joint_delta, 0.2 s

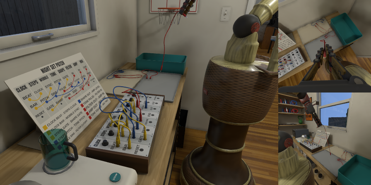R joints -12 -50 41 111 -29 64 -110, 369 -49 1295, 34 -37 -86, -74 -67 0, 8. Torso joints 285. Base. Camera 687 1012 1318, -7 -90 -42, -100 8 0

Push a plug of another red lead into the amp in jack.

R500500500500500500500492 B500500500
